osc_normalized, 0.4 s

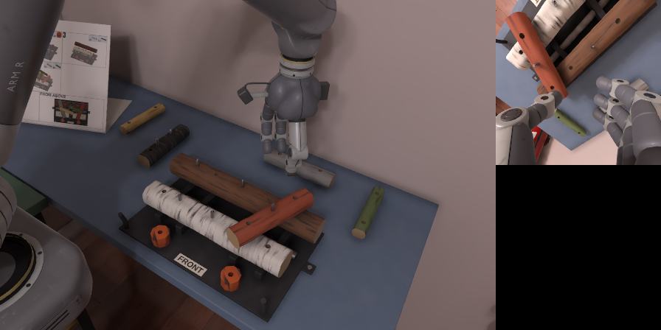R 544 -216 179, -4 -3 -100, 75 66 -5, 52, tips 0 -39 176, 30 37 178, 0 37 178, -30 37 178. Base. Camera -12 -451 640, 67 39 -64, 53 -85 3

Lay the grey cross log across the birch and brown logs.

[0.602, 0.081, -0.250, 0.030, -0.086, -0.737, 0.31, 0.000, 0.000, 0.000, 0.000, 0.000, 0.000, 0.000, 0.000, 0.000, 0.000, 0.000, 0.000, 0.000, 0.000, 0.000]
